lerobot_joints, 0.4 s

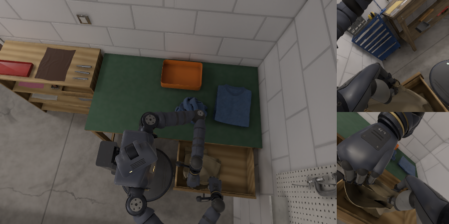R joints 84 44 -87 102 111 -55 -40, 486 -69 982, 0 9 -100, 1 100 9, 0, tips 17 40 125, 21 53 126, 8 51 126, -13 48 122, -28 48 109. L joints 73 21 -77 118 77 -71 4, 356 -66 976, 0 9 -100, 1 100 9, 0, tips 14 -34 123, 21 -47 124, 4 -47 125, -13 -47 122, -28 -49 109. Torso joints 699. Base. Camera 223 -147 2361, -3 36 -93, 99 10 0
{"right_j1.pos": 83.7, "right_j2.pos": 44.4, "right_j3.pos": -87.4, "right_j4.pos": 102.5, "right_j5.pos": 110.6, "right_j6.pos": -54.6, "right_j7.pos": -40.0, "right_grip.pos": 0, "right_thumb_x.pos": 16.7, "right_thumb_y.pos": 39.6, "right_thumb_z.pos": 124.6, "right_index_x.pos": 21.4, "right_index_y.pos": 53.1, "right_index_z.pos": 126.5, "right_middle_x.pos": 8.2, "right_middle_y.pos": 51.2, "right_middle_z.pos": 125.6, "right_ring_x.pos": -12.8, "right_ring_y.pos": 47.5, "right_ring_z.pos": 121.9, "right_little_x.pos": -28.0, "right_little_y.pos": 48.5, "right_little_z.pos": 109.1, "left_j1.pos": 73.3, "left_j2.pos": 21.0, "left_j3.pos": -77.1, "left_j4.pos": 118.1, "left_j5.pos": 77.0, "left_j6.pos": -71.1, "left_j7.pos": 3.8, "left_grip.pos": 0, "left_thumb_x.pos": 13.8, "left_thumb_y.pos": -34.1, "left_thumb_z.pos": 122.8, "left_index_x.pos": 21.0, "left_index_y.pos": -46.8, "left_index_z.pos": 124.4, "left_middle_x.pos": 3.6, "left_middle_y.pos": -47.1, "left_middle_z.pos": 125.3, "left_ring_x.pos": -12.9, "left_ring_y.pos": -47.3, "left_ring_z.pos": 122.2, "left_little_x.pos": -27.7, "left_little_y.pos": -49.3, "left_little_z.pos": 108.7, "t1.pos": 699.3, "forward.pos": 0.0, "left.pos": 0.0, "turn_left.pos": 0.0}

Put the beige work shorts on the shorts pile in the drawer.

{"right_j1.pos": 82.7, "right_j2.pos": 46.0, "right_j3.pos": -87.3, "right_j4.pos": 102.8, "right_j5.pos": 110.5, "right_j6.pos": -54.4, "right_j7.pos": -41.1, "right_grip.pos": 0, "right_thumb_x.pos": 22.2, "right_thumb_y.pos": 83.8, "right_thumb_z.pos": 97.2, "right_index_x.pos": 18.5, "right_index_y.pos": 25.2, "right_index_z.pos": 112.0, "right_middle_x.pos": 4.7, "right_middle_y.pos": 37.8, "right_middle_z.pos": 118.2, "right_ring_x.pos": -12.7, "right_ring_y.pos": 47.6, "right_ring_z.pos": 121.8, "right_little_x.pos": -27.9, "right_little_y.pos": 49.2, "right_little_z.pos": 109.1, "left_j1.pos": 72.5, "left_j2.pos": 19.3, "left_j3.pos": -78.2, "left_j4.pos": 116.7, "left_j5.pos": 75.4, "left_j6.pos": -70.4, "left_j7.pos": 4.2, "left_grip.pos": 0, "left_thumb_x.pos": 20.8, "left_thumb_y.pos": -72.5, "left_thumb_z.pos": 102.0, "left_index_x.pos": 17.6, "left_index_y.pos": -24.0, "left_index_z.pos": 111.5, "left_middle_x.pos": 5.5, "left_middle_y.pos": -35.0, "left_middle_z.pos": 118.1, "left_ring_x.pos": -12.8, "left_ring_y.pos": -48.0, "left_ring_z.pos": 121.6, "left_little_x.pos": -27.7, "left_little_y.pos": -49.2, "left_little_z.pos": 108.7, "t1.pos": 699.4, "forward.pos": 0.0, "left.pos": 0.0, "turn_left.pos": 0.0}
